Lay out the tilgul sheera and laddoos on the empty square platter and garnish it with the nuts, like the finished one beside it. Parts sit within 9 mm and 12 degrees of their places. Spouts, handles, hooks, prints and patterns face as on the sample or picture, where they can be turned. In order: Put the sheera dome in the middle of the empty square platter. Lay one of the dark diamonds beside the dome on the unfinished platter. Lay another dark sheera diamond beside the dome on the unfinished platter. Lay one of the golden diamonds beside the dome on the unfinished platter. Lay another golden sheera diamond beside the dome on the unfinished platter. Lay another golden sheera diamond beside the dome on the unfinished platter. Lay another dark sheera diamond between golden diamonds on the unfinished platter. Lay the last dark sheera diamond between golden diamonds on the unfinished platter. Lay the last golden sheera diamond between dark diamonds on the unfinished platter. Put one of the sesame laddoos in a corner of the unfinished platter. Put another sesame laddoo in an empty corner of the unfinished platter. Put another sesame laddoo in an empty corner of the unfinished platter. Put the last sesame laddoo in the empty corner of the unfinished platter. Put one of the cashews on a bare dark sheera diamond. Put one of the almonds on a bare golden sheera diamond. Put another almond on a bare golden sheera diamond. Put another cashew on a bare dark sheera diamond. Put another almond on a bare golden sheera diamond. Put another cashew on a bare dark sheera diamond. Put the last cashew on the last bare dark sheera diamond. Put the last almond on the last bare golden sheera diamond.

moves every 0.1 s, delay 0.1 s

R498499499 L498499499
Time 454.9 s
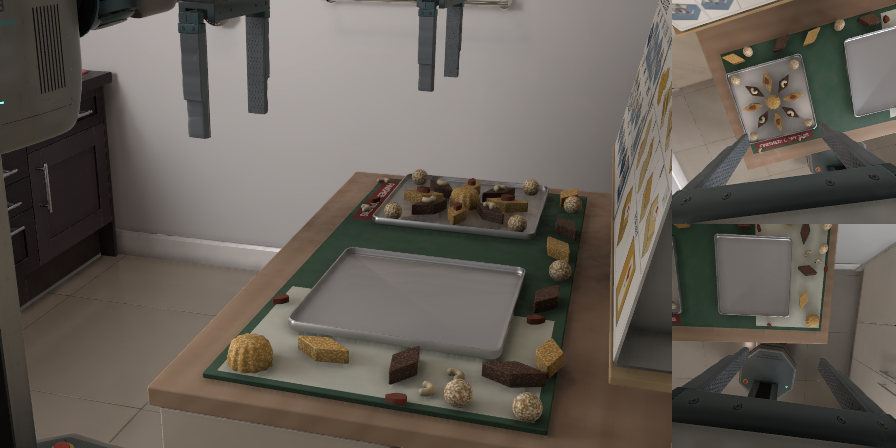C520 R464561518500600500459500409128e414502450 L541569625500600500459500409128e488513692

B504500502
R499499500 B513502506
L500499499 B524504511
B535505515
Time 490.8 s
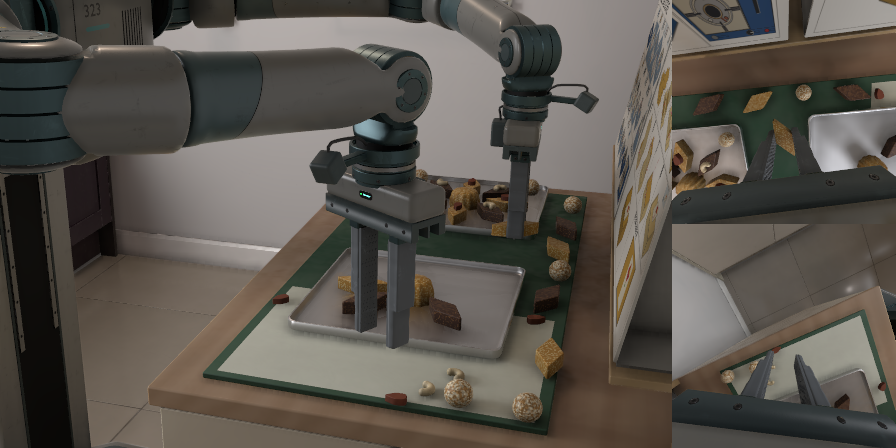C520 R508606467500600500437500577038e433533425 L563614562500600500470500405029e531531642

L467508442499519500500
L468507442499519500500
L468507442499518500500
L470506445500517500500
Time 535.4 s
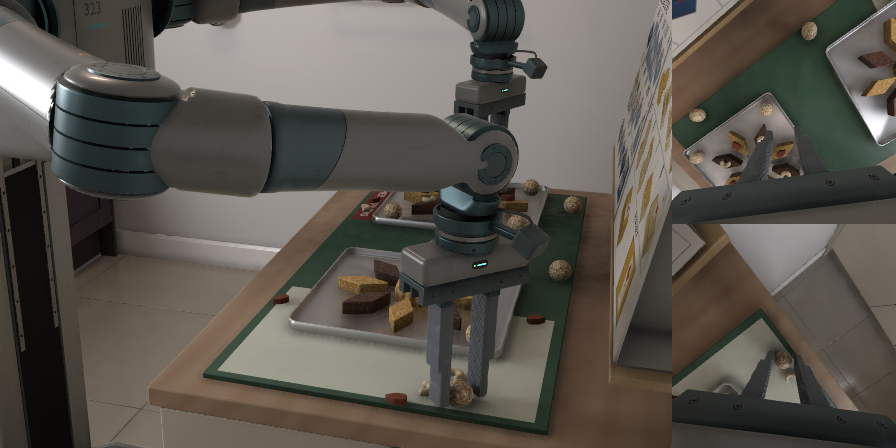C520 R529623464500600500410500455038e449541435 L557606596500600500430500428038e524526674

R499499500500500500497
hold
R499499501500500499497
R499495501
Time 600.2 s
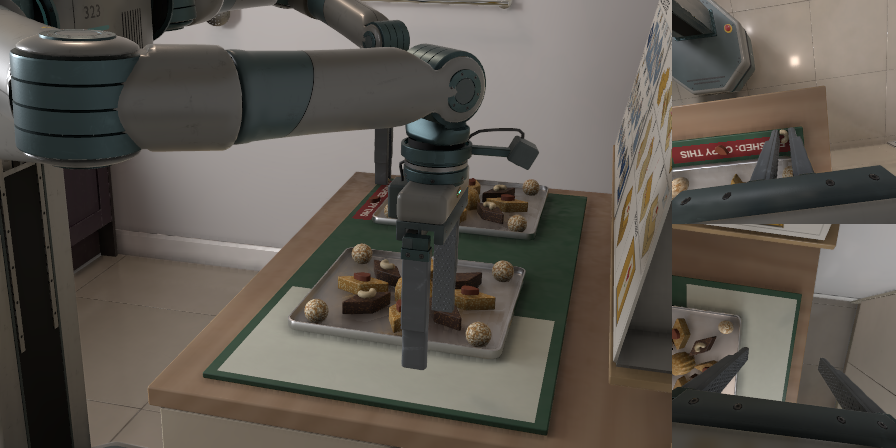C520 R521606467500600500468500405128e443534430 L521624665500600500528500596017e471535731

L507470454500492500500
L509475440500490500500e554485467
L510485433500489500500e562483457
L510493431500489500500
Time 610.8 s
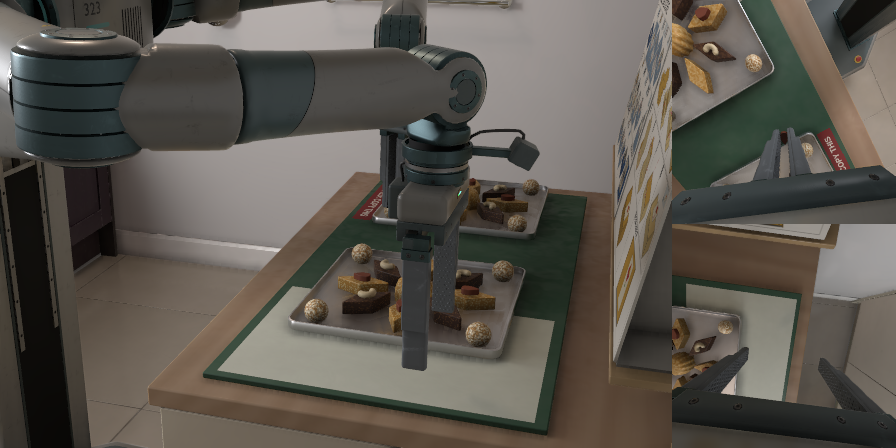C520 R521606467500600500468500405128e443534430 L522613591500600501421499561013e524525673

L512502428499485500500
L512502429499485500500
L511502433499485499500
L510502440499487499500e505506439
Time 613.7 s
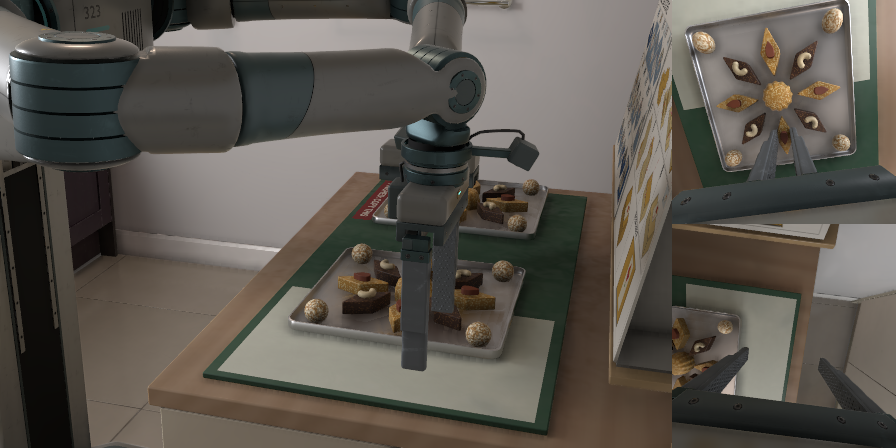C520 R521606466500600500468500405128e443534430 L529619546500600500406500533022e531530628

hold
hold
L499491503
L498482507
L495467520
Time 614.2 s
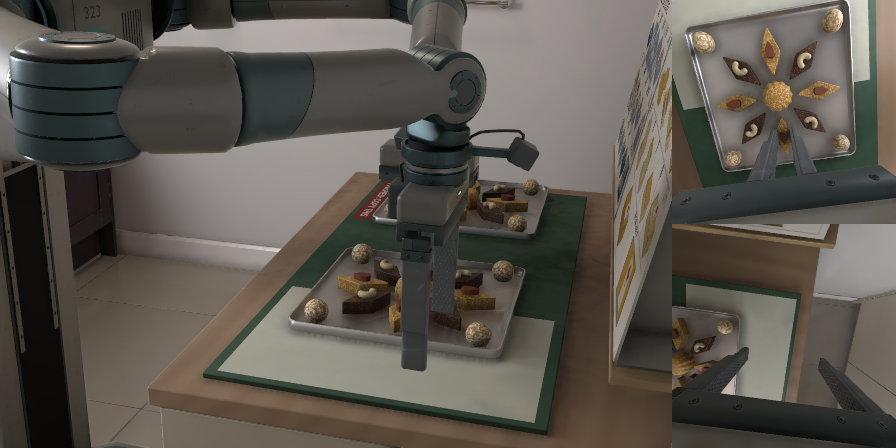C520 R521606466500600500468500405128e443534430 L528619546500600500405500532022e531530629

L490456536
L485447553e494467554
L482444565e489465564
L480446571e484469570
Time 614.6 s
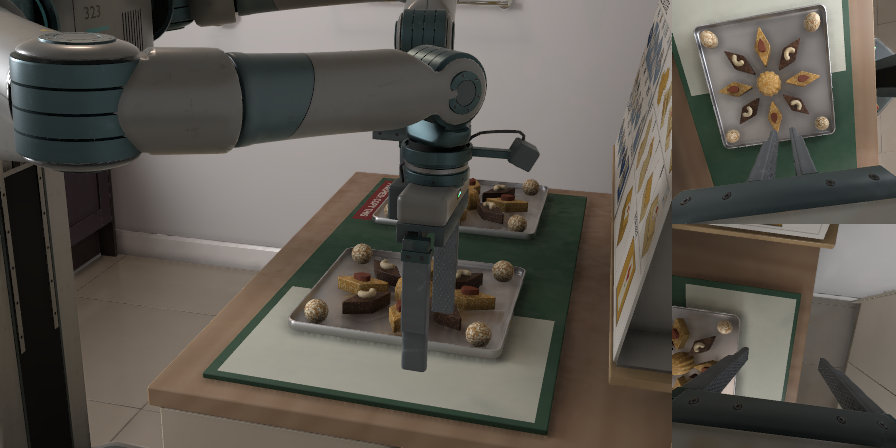C520 R521606466500600500468500405128e443534430 L526604557501600500405501532022e530521641

L480453572e479474572
L481467569
L483482562501500501540
L487496546501500501540
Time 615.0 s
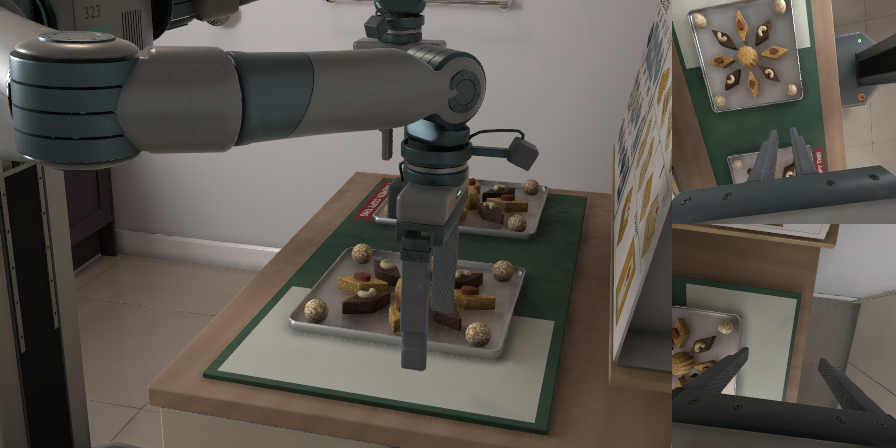C520 R521606467500600500468500405128e443534430 L520588582501600499405501532022e524511667

L491503528501500501540
L495504513501500501540
L498502505501500501540
L498500502501500500537
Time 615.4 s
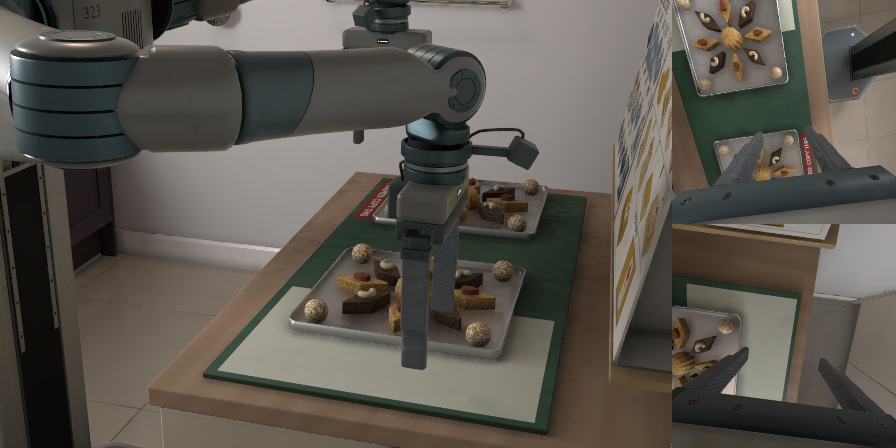C520 R521606467500600500468500405128e443534430 L517587594500600499405501532091e519512679

hold
L499499500
hold
hold
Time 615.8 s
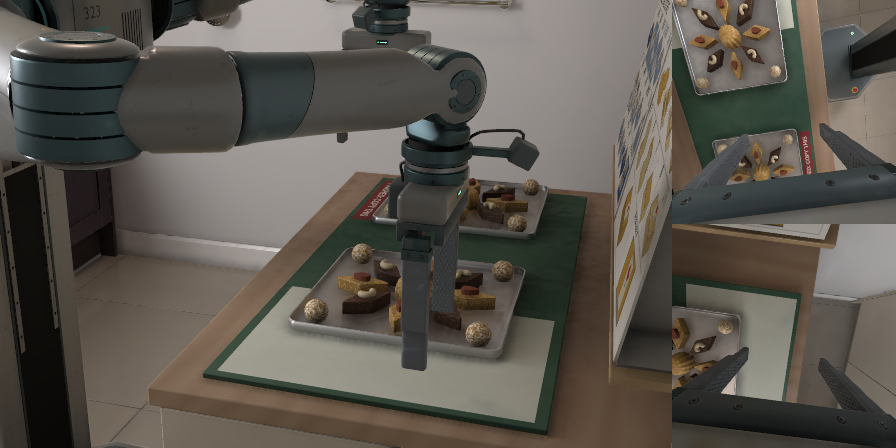C520 R521606467500600500468500405128e443534430 L516587595500600500405500532128e519512679

hold
hold
hold
L499500500
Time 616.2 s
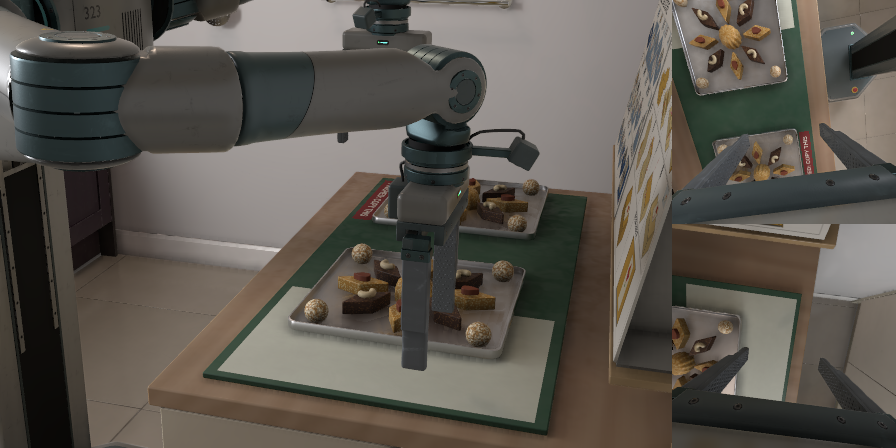C520 R521606467500600500468500405128e443534430 L517587595500600500405500532128e519512679

hold
hold
L499499500
hold
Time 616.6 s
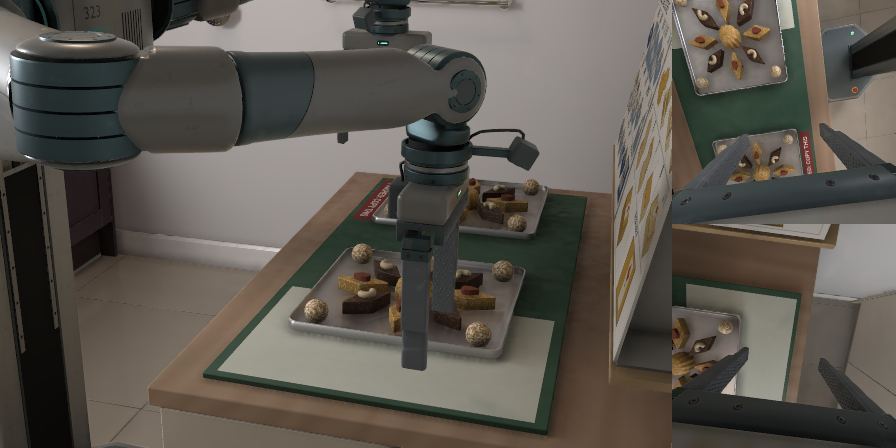C520 R521606467500600500468500405128e443534430 L517587594500600500405500532128e519512679

done
